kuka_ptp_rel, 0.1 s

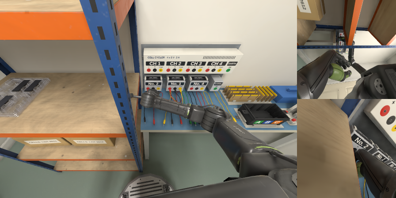R joints 53 19 -74 83 6 -82 86, 588 -100 31, 20 -8 -98, 91 -36 22, 0, tips 15 38 124, 16 56 126, 5 47 78, -10 40 66, -21 39 60. L joints -45 13 12 76 145 -104 -17, 70 213 47, -6 -74 66, -96 22 15, 10, tips 15 -34 125, 21 -59 126, 4 -59 126, -13 -60 122, -28 -62 109. Torso joints 443. Base. Head -9 49. Camera 94 -10 610, 66 -10 -75, -15 -99 0

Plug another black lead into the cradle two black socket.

R: PTP_REL {A1 -0.14, A2 2.15, A3 0.76, A4 3.86, A5 1.33, A6 -1.81, A7 -0.79}
R: GRIP(3.2)
L: PTP_REL {A1 -0.09, A2 -0.02, A3 0.02, A4 -0.05, A5 -0.02, A6 -0.18, A7 -0.15}
L: GRIP(9.8)
